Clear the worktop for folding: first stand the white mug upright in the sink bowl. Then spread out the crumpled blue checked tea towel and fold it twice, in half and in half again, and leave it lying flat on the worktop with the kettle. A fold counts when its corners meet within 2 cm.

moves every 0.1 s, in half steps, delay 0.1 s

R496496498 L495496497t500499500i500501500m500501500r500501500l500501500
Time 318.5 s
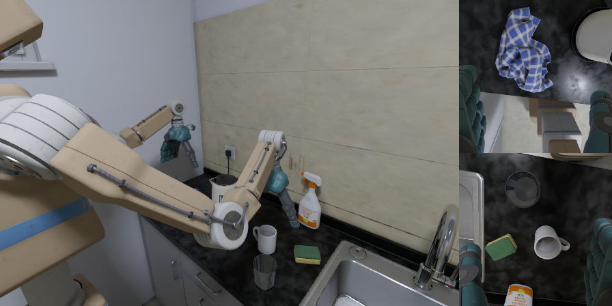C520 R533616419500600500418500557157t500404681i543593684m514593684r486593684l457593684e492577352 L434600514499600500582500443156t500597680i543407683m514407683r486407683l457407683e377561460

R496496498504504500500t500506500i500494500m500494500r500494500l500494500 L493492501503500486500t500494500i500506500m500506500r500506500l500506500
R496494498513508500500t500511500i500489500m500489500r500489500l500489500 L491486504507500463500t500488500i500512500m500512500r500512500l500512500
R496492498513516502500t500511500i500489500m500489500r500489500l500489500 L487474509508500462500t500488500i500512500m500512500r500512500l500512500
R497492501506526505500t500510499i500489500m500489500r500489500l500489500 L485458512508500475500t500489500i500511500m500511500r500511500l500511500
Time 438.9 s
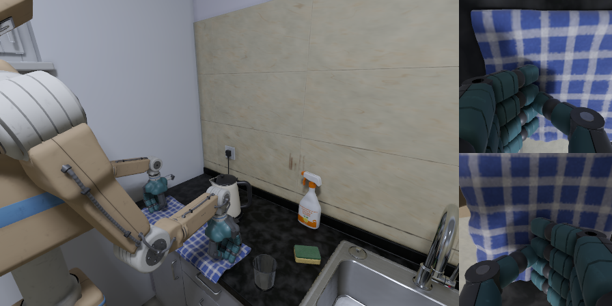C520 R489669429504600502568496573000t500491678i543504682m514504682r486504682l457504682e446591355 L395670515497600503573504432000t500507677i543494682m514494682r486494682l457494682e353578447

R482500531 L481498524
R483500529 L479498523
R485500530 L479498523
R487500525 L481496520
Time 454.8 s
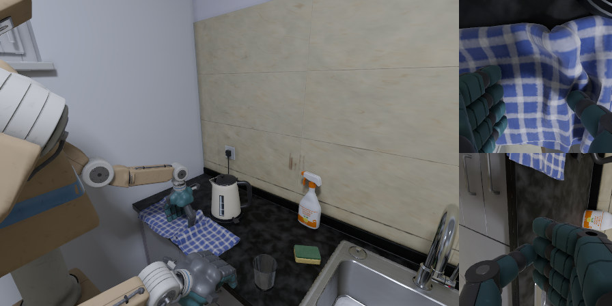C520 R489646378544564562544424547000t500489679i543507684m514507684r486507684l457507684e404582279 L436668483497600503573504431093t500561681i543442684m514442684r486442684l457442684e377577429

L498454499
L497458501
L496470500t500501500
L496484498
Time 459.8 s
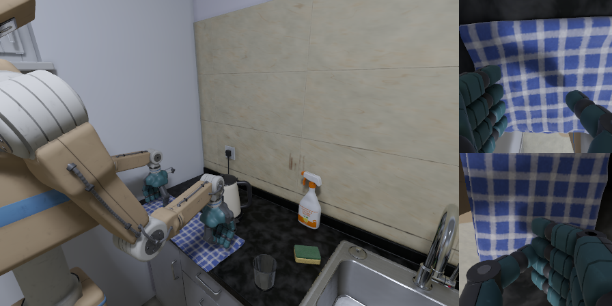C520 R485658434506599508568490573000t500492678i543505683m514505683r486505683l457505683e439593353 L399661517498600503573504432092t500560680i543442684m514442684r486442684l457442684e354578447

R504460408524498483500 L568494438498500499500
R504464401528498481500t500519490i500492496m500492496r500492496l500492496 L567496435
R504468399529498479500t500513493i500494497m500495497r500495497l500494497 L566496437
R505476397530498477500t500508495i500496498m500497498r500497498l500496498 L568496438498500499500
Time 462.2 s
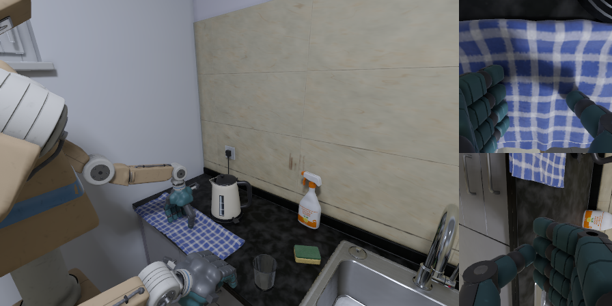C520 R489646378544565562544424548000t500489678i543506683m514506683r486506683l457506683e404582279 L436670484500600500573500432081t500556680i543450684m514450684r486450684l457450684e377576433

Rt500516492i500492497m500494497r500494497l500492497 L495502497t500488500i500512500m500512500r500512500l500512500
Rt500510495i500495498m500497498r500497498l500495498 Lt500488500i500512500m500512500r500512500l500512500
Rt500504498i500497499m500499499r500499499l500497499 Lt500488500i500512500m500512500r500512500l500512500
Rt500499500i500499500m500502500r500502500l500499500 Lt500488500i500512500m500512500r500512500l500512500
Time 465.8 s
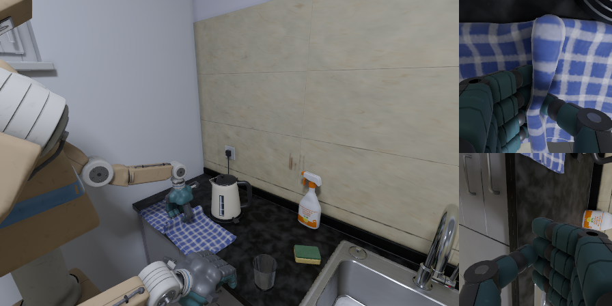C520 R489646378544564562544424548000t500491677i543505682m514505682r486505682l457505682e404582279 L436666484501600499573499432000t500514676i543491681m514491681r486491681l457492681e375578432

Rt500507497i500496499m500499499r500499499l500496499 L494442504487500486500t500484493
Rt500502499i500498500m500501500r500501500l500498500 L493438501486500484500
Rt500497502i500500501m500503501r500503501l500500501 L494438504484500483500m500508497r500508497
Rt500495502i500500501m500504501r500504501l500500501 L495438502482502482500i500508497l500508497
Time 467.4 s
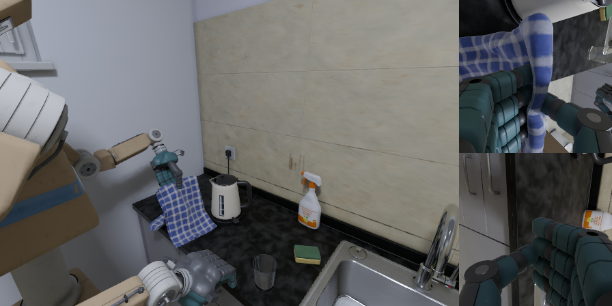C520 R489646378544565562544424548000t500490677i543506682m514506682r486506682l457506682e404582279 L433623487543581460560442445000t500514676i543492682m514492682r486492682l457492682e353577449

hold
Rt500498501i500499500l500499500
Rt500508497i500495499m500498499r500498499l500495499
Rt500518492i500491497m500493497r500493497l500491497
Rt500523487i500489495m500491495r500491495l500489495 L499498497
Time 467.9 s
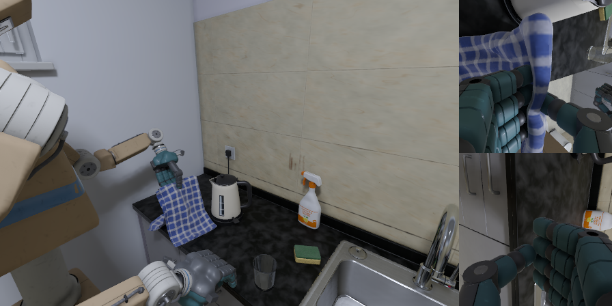C520 R489646378544565562544424548000t500490678i543506683m514506683r486506683l457506683e404582279 L433623487543581460560442445000t500514676i543492682m514492682r486492682l457492682e353577449

Rt500516492i500492497m500494497r500494497l500492497
Rt500510495i500495498m500497498r500497498l500495498
Rt500504498i500497499m500500499r500500499l500497499
Rt500499500i500499500m500503500r500503500l500499500
Rt500495502i500501501m500504501r500504501l500501501
L498492499498500499500
L498482499497502496500
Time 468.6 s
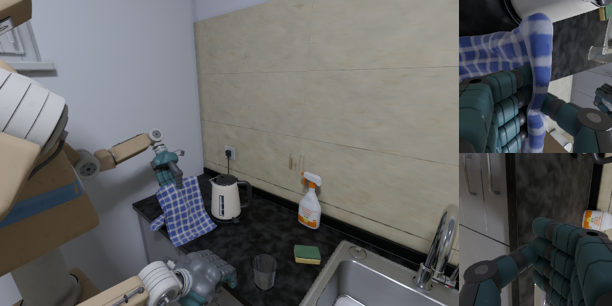C520 R489646378544565562544424548000t500489678i543507683m514507683r486507683l457507683e404582279 L433623486543581460559442445000t500514676i543492682m514492682r486492682l457492682e353577449

Rt500498501i500499500l500499500 L499468502497502496500
Rt500508496i500495498m500498498r500498498l500495498 L499454502496500495500
Rt500518491i500491496m500493496r500493496l500491496 L499446502495500493500
Rt500523487i500489495m500490495r500490495l500489495 L498444504493500492500
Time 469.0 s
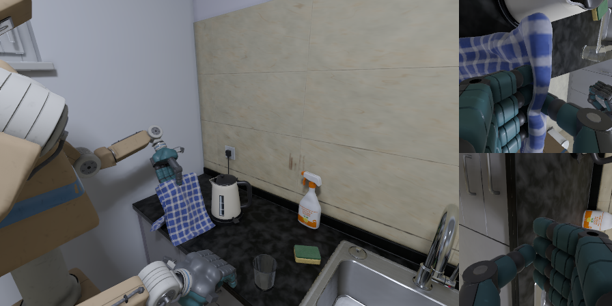C520 R489646378544565562544424548000t500489678i543506683m514507683r486507683l457506683e404582279 L433616487545579458557438446000t500514676i543492682m514492682r486492682l457492682e352575451

Rt500516492i500492497m500494497r500494497l500492497 L502444505492500494500
Rt500510496i500495499m500497499r500497499l500495499 L505446507494500495500
Rt500505499i500497500m500499500r500499500l500497500 L507448508494500495500
Rt500499501i500499501m500502501r500502501l500499501 L507450508495500493500
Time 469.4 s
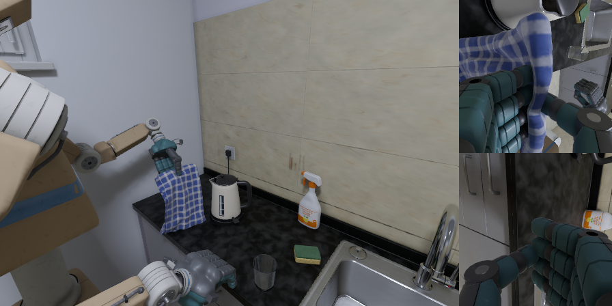C520 R489646378544565562544424548000t500491677i543506682m514506682r486506682l457506682e404582279 L434604489549575454554433449000t500514676i543492682m514492682r486492682l457492682e352571456

Rt500496502i500500501m500504501r500504501l500500501 L507456508495500493500
L504466506
L504478502
Ri500499500m500502500r500502500l500499500 L501490498498500499500
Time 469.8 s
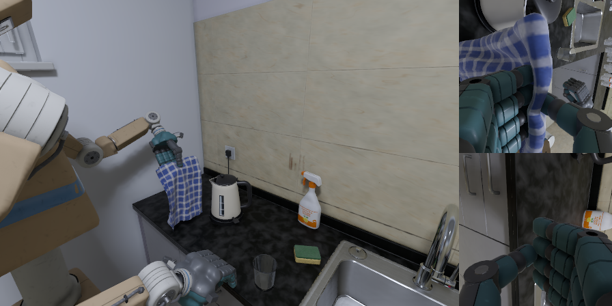C520 R489646378544565562544424548000t500488678i543507683m514507683r486507683l457507683e404582279 L436596491551571452552430451000t500514676i543492682m514492682r486492682l457492682e352567459

hold
Rt500508496i500495498m500498498r500498498l500495498
Rt500518491i500491496m500493496r500493496l500491496
Rt500523487i500489495m500491495r500491495l500489495
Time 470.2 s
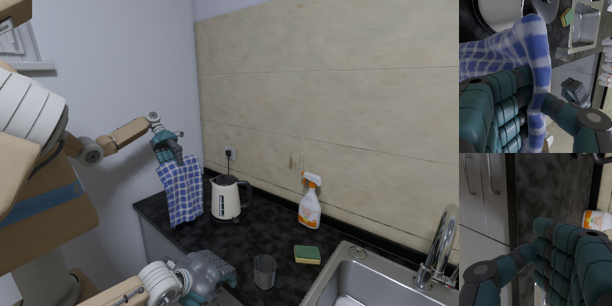C520 R489646378544565562544424548000t500489678i543506683m514506683r486506683l457506683e404582279 L436596491551571452552429452000t500514676i543492682m514492682r486492682l457492682e352567459

Rt500516492i500492497m500494497r500494497l500492497
Rt500510495i500495498m500497498r500497498l500495498
Rt500504498i500497499m500500499r500500499l500497499
Rt500499500i500499500m500502500r500502500l500499500
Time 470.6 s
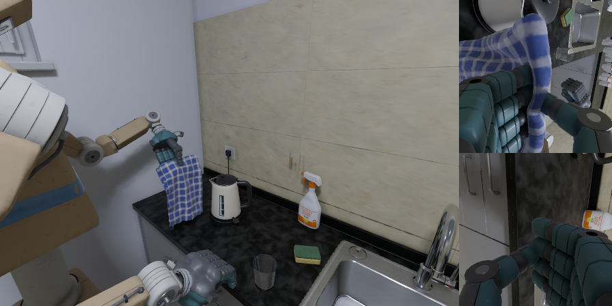C520 R489646378544565562544424548000t500491677i543506682m514506682r486506682l457506682e404582279 L436596491551571452552429452000t500514676i543492682m514492682r486492682l457492682e352567459

Rt500495502i500500501m500504501r500504501l500500501
hold
hold
hold
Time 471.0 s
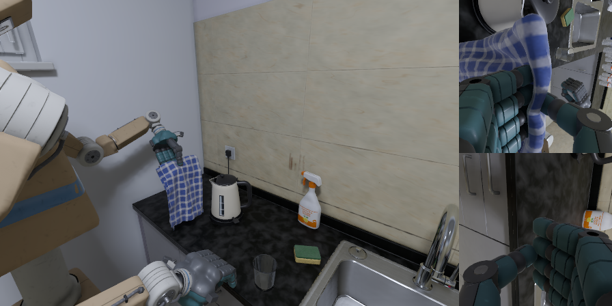C520 R489646378544565562544424548000t500488678i543507683m514507683r486507683l457507683e404582279 L436596491551571452552430452000t500514676i543492682m514492682r486492682l457492682e352567459

Rt500504498i500497499m500500499r500500499l500497499
Rt500514493i500493497m500495497r500495497l500493497
Rt500523488i500489495m500490495r500490495l500489495
Rt500520490i500490496m500492496r500492496l500490496
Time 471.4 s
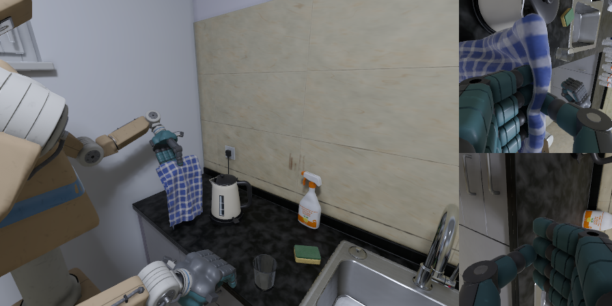C520 R489646378544565562544424548000t500490677i543506682m514506682r486506682l457506682e404582279 L436596491551571452552430452000t500514676i543492682m514492682r486492682l457492682e352567459

Rt500513494i500493498m500495498r500495498l500493498
Rt500507497i500496499m500498499r500498499l500496499
Rt500502499i500498500m500501500r500501500l500498500
Rt500497502i500500501m500503501r500503501l500500501
Rt500495502i500500501m500504501r500504501l500500501
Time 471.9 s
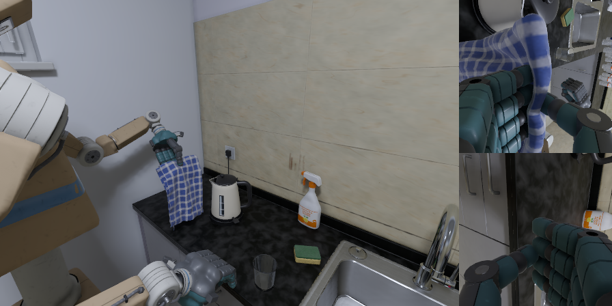C520 R489646378544565562544424548000t500490677i543506683m514506683r486506683l457506683e404582279 L436596491551571452552430452000t500514676i543492682m514492682r486492682l457492682e352567459

L494496499500496500500
Rt500497501 L485496499500490500500
Rt500501500i500498500m500501500r500501500l500498500 L471496499501480498500
Rt500511495i500494498m500496498r500496498l500494498 L460496500501472498500
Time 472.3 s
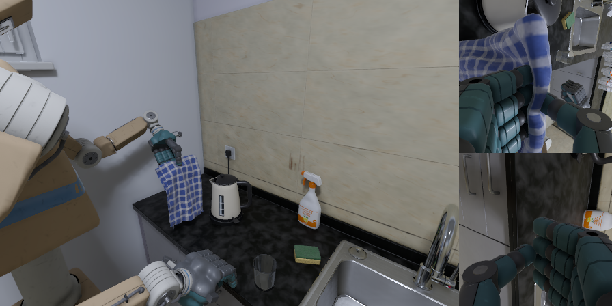C520 R489646378544565562544424548000t500487678i543507683m514507683r486507683l457507683e404582279 L434596491555571457556430456000t500514676i543492682m514492682r486492682l457492682e347571458

Rt500521490i500490496m500492496r500492496l500490496 L453496500498468499500
Rt500521489i500490496m500491496r500491496l500490496 L451496500498464499500
Rt500514493i500493497m500495497r500495497l500493497 L451498500498464499500
Rt500508496i500495498m500498498r500498498l500495498 L453498499498464499500
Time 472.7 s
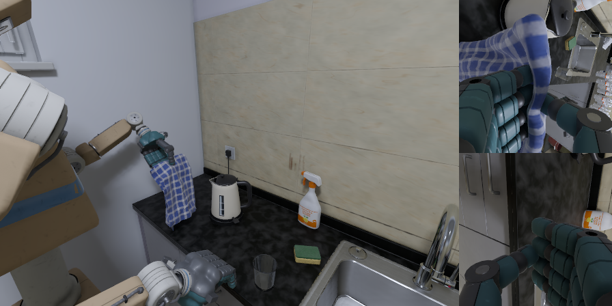C520 R489646378544564562544424548000t500491677i543505682m514505682r486505682l457505682e404582279 L423596492565571473566430472000t500514676i543492682m514492682r486492682l457492682e330578451

Rt500503498i500498499m500500499r500500499l500498499 L453496499500466500500
Rt500498501i500499500m500503501r500503501l500499500 L453498499501466498500
Rt500495502i500500501m500504501r500504501l500500501 L453498499499464497500
L454498497498464499500
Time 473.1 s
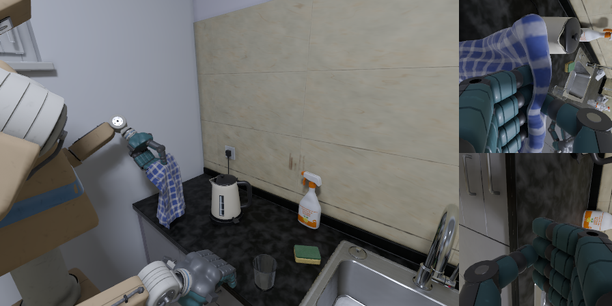C520 R489646378544565562544424548000t500489678i543507683m514507683r486507683l457507683e404582279 L413596492570571492570429491000t500514676i543492682m514492682r486492682l457492682e313581444

L454496497500464500500i500508497
Rt500498501i500499500m500502500r500502500l500499500 L455496500500466500500t500484493
Rt500506498i500496499m500498499r500498499l500496499 L455498500500466500500
Rt500517492i500492497m500494497r500494497l500492497 L456498498500464500500l500508497
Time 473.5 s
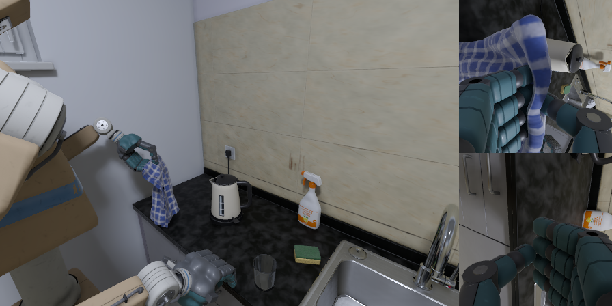C520 R489646378544565562544424548000t500487679i543507683m514507683r486507683l457507683e404582279 L403596493569571511570430511000t500514676i543492682m514492682r486492682l457492682e299580437

Rt500524487i500489495m500490495r500490495l500489495 L454496497501466498500
Rt500518490i500491496m500493496r500493496l500491496 L456496498504472497500
Rt500511495i500494498m500496498r500496498l500494498 L456498498505482494500
Rt500506498i500497499m500499499r500499499l500497499 L458498499507492490500
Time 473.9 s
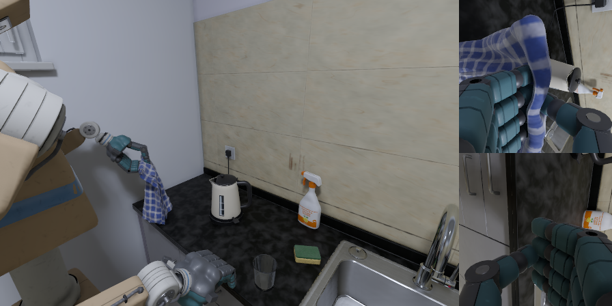C520 R489646378544564562544424548000t500491677i543505682m514505682r486505682l457505682e404582279 L393596493567569527565428524000t500514676i543492682m514492682r486492682l457492682e286577429

Rt500501500i500499500m500502500r500502500l500499500 L466498501506496492500
Rt500495502i500501501m500504501r500504501l500501501 L478498500504498493500
L490496497
hold
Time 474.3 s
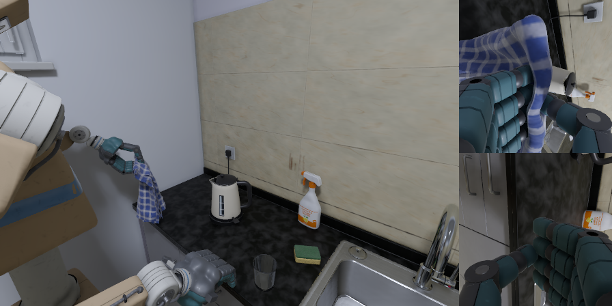C520 R489646378544564562544424548000t500489678i543507683m514507683r486507683l457507683e404583279 L387596494570565530561424523000t500514676i543492682m514492682r486492682l457492682e276572427

Ri500499500l500499500
Rt500506498i500496499m500498499r500498499l500496499
Rt500516492i500492497m500494497r500494497l500492497
Rt500524487i500488495m500490495r500490495l500488495
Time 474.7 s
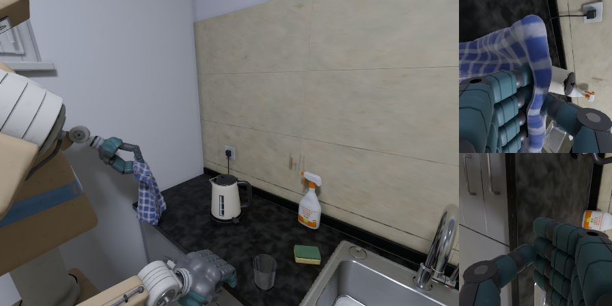C520 R489646378544565562544424548000t500490678i543506683m514506683r486506683l457506683e404583279 L388596494570565530561424523000t500514676i543492682m514492682r486492682l457492682e276572427

Rt500518490i500491496m500493496r500493496l500491496
Rt500511495i500494498m500496498r500496498l500494498
Rt500506497i500497499m500499499r500499499l500497499
Rt500501500i500499500m500502500r500502500l500499500 L504496497
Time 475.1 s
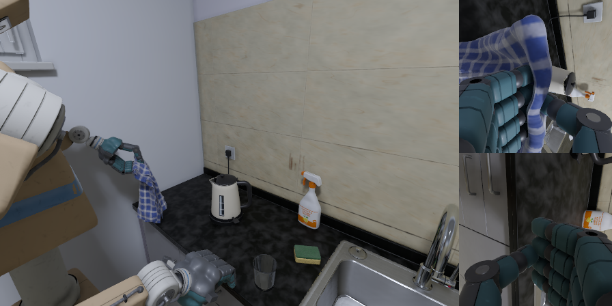C520 R489646378544565562544424548000t500491677i543505683m514506683r486506683l457505682e404583279 L387596494570565530561424523000t500514676i543492682m514492682r486492682l457492682e276572427

Rt500496502i500501501m500504501r500504501l500501501
Rt500496502
hold
Ri500499500l500499500
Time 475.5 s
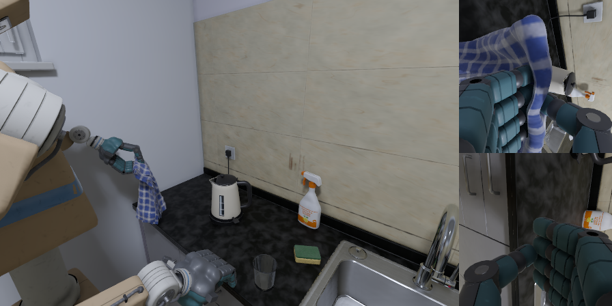C520 R489646378544565562544424548000t500488679i543507683m514507683r486507683l457507683e404583279 L388596494570565530561424523000t500514676i543492682m514492682r486492682l457492682e277572427

Rt500501499i500497499m500500499r500500499l500497499
Rt500512494i500493497m500496497r500496497l500493497
Rt500521489i500489496m500491496r500491496l500489496
Rt500520489i500490496l500490496
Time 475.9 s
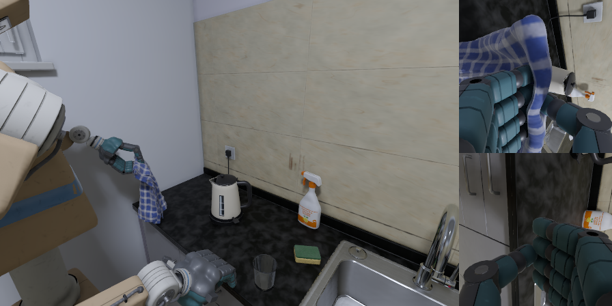C520 R489646378544565562544424548000t500491677i543506682m514506682r486506682l457506682e404583279 L388596494570565530561424523000t500514676i543492682m514492682r486492682l457492682e277572427

Rt500513493i500493498m500495498r500495498l500493498
Rt500508496i500496499m500499499r500499499l500496499
Rt500502499i500498500m500501500r500501500l500498500
Rt500497501i500500501m500503501r500503501l500500501
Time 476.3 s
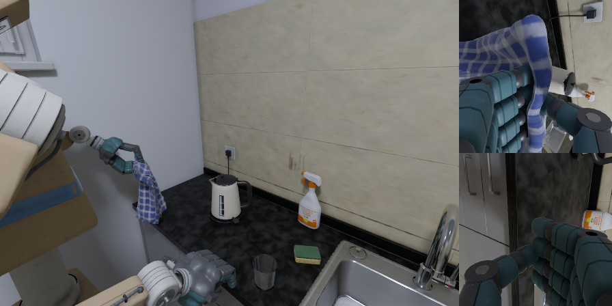C520 R489646378544565562544424548000t500490677i543506683m514506683r486506683l457506683e404583279 L388596494570565530561424523000t500514676i543492682m514492682r486492682l457492682e277572427

Rt500496502i500501501m500504501r500504501l500501501
hold
hold
Rt500499500i500498499m500502500r500502500l500498499
Rt500510495i500494498m500497498r500497498l500494498
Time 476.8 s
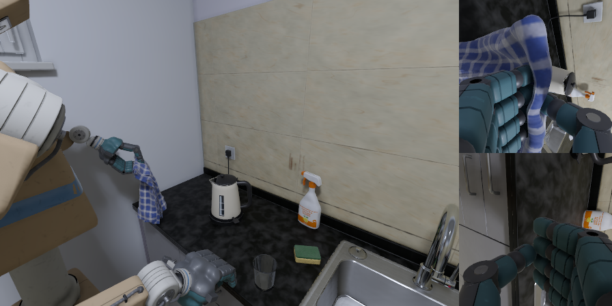C520 R489646378544565562544424548000t500487679i543508683m514508683r486508683l457508683e404583279 L388596494570565530561424523000t500514676i543492682m514492682r486492682l457492682e277572427

Rt500520490i500490496m500492496r500492496l500490496
Rt500522488i500489495m500491495r500491495l500489495
Rt500515493i500492497m500495497r500495497l500492497
Rt500509496i500495498m500498499r500498499l500495498
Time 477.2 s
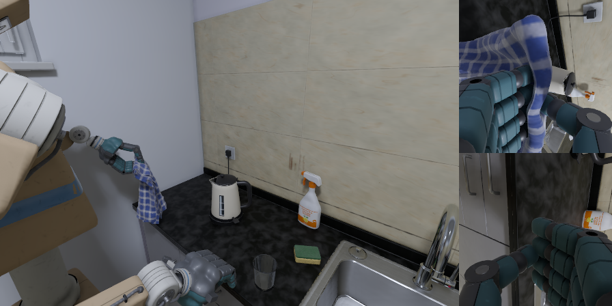C520 R489646378544565562544424548000t500490678i543507683m514507683r486507683l457507683e404583279 L388596494570565530561424523000t500514676i543492682m514492682r486492682l457492682e277572427

Rt500503499i500498500m500501500r500501500l500498500
Rt500498501i500499500m500503501r500503501l500499500
Rt500495502i500500501m500504501r500504501l500500501
hold
L510496507501498498500
Ri500499500l500499500 L522494523501496498500
Rt500505498i500496499m500499499r500499499l500496499 L539494542501494498500
Rt500515493i500492497m500494497r500494497l500492497 L554492561502492496500
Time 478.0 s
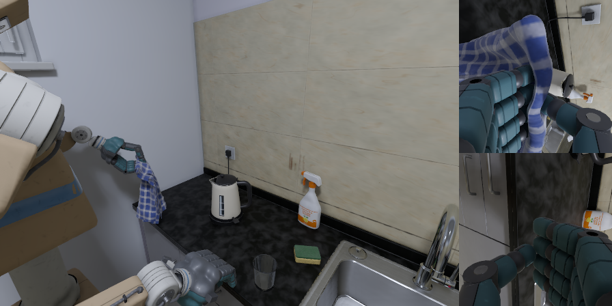C520 R489646378544565562544424548000t500487679i543507683m514507683r486507683l457507683e404583279 L391596498570564531559423524000t500514676i543492682m514492682r486492682l457492682e285577429

Rt500524487i500488495m500490495r500490495l500488495 L561492569501490494500
Rt500519490i500491496m500493496r500493496l500491496 L563492570501488494500r500509497
Rt500512495i500494498m500496498r500496498l500494498 L561490569502488496500
Rt500506497i500497499m500499499r500499499l500497499 L561488569502488496500m500509497
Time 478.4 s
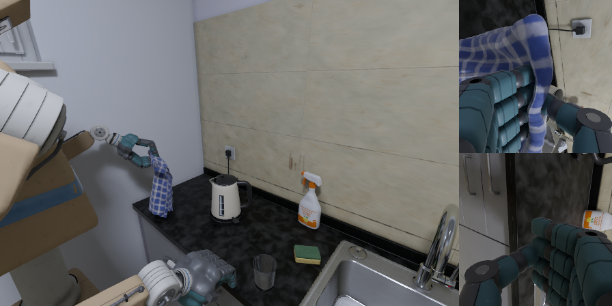C520 R489646378544565562544424548000t500491677i543505682m514505682r486505682l457505682e404582279 L405595514570561537554421528000t500514676i543492682m514492682r486492682l457492682e305583437

Rt500501500i500499500m500502500r500502500l500499500 L563490570503488495500t500483493i500509497
Rt500496502i500501501m500504501r500504501l500501501 L566494569503490495500l500509497
Rt500496502 L566496565504490497500t500483492
L566498561504492497500t500482492m500509496r500509496l500509496
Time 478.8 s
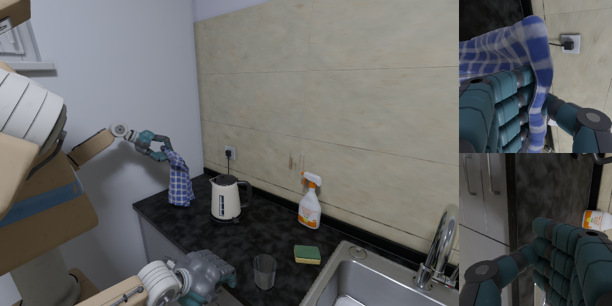C520 R489646378544565562544424548000t500489678i543507683m514507683r486507683l457507683e404582279 L419594530569558542550419531000t500514677i543492683m514492683r486492683l457492682e324582445

Ri500499500l500499500 L567498554504494497500i500510496r500510496
Rt500499500m500501500r500501500 L566500552504494497500
Rt500510495i500494498m500497498r500497498l500494498 L568502551504494497500m500510496
Rt500520490i500490496m500492496r500492496l500490496 L568504551504494497500
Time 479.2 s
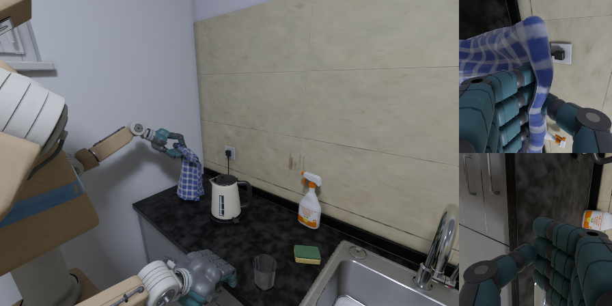C520 R489646378544565562544424548000t500488679i543507683m514507683r486507683l457507683e404582279 L434595543569556546547417531000t500514677i543492683m514492683r486492683l457492683e341578451

Rt500522488i500489495m500491495r500491495l500489495 L569504549l500510496
Rt500515493i500492497m500494497r500494497l500492497 L569504549501496498500
Rt500509495i500495498m500497498r500497498l500495498 L568502551502494496500
Rt500503498i500497499m500500499r500500499l500497499 L567502550504494497500
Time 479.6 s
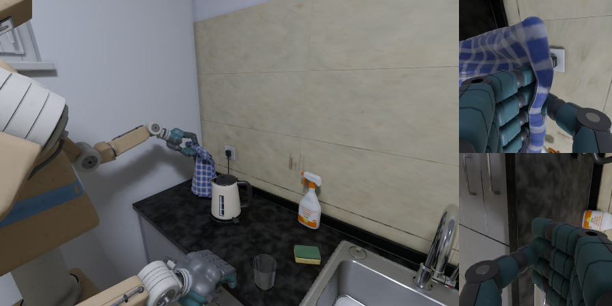C520 R489646378544565562544424548000t500491677i543505682m514505682r486505682l457505682e404582279 L451597555569555548544416532000t500514677i543492683m514492683r486492683l457492683e357567458

Rt500498500i500499500m500503500r500503500l500499500 L555502542
Rt500495502i500500501m500504501r500504501l500500501 L540500532503496499500
L510504512500496500500
L482508491498498504500
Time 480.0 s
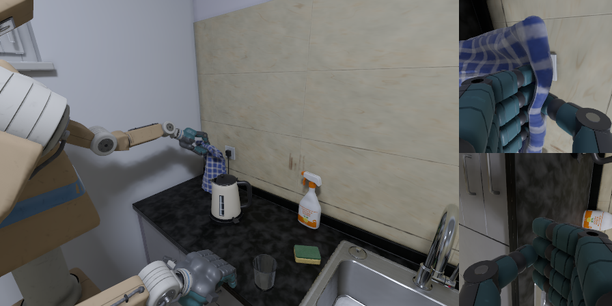C520 R489646378544565562544424548000t500489678i543507683m514507683r486507683l457507683e404582279 L463599564568553550543415532000t500514677i543492683m514492683r486492683l457492683e369555463

Rt500499501i500499500m500502501r500502501l500499500 L457518474496498507500
Rt500510496i500494498m500497498r500497498l500494498 L445524463494498508500
Rt500520490i500490496m500492496r500492496l500490496 L440530456494500508500
Rt500522488i500489495m500491495r500491495l500489495 L440526456495500506500
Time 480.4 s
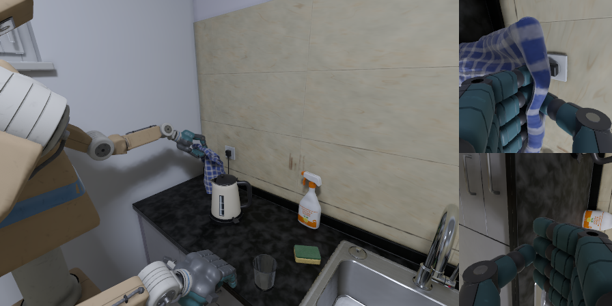C520 R489646378544564562544424548000t500489678i543506683m514506683r486506683l457506683e404582278 L454604557564559549547419536000t500514677i543492683m514492683r486492683l457492683e360566458

Rt500515492i500493497m500495497r500495497l500493497 L440524456495500506500
Rt500509495i500495498m500498498r500498498l500495498 L441524457495500504500
Rt500503499i500498500m500501500r500501500l500498500 L447526459496502503500
Rt500498501i500499500m500503501r500503501l500499500 L450528461498502504500
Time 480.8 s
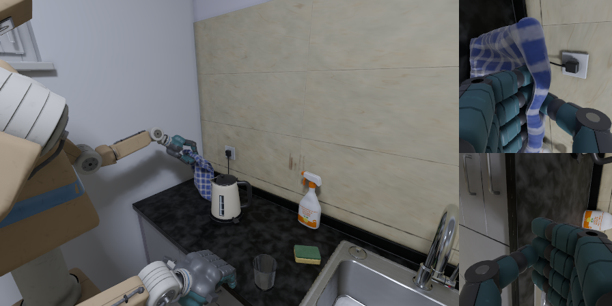C520 R489646378544565562544424548000t500491677i543506682m514506682r486506682l457506682e404582279 L441610548562563547551423538000t500514677i543492683m514492683r486492683l457492683e349577450

Rt500495502i500500501m500504501r500504501l500500501 L455530466499500502500
L457532469
Rt500497501 L459534470
Ri500499500l500499500 L460534468
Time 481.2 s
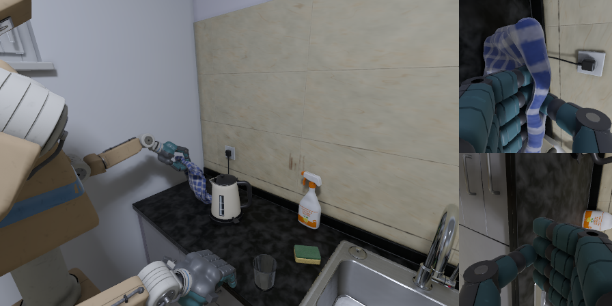C520 R489646378544565562544424548000t500488678i543507683m514507683r486507683l457507683e404582279 L431618541561564546552424539000t500514677i543492683m514492683r486492683l457492683e340583443

Rt500505498i500496499m500499499r500499499l500496499 L460534468
Rt500516493i500492497m500494497r500494497l500492497 L461532471
Rt500524488i500489495m500490495r500490495l500489495 L466528474
Rt500519490i500491496m500493496r500493496l500491496 L473522477
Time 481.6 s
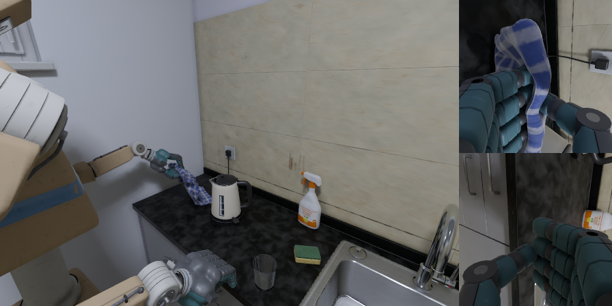C520 R489646378544565562544424548000t500490677i543506682m514506683r486506683l457506682e404582279 L423626534561564546552423539000t500514677i543492683m514492683r486492683l457492683e333588436

Rt500512494i500494498m500496498r500496498l500494498 L483512485
Rt500506497i500496499m500499499r500499499l500496499 L494502495
Rt500501500i500498500m500501500r500501500l500499500
Rt500496502i500500501m500504501r500504501l500500501
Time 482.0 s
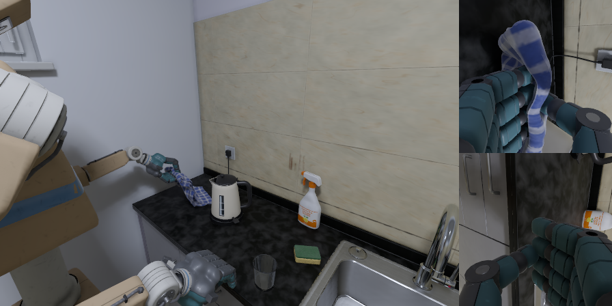C520 R489646378544565562544424548000t500491677i543506683m514506683r486506683l457506683e404582279 L420629532561564546552423538000t500514677i543492683m514492683r486492683l457492683e331589434

Rt500496502
hold
Ri500499500l500499500
Rm500502500r500502500 L497494496
Rt500500499
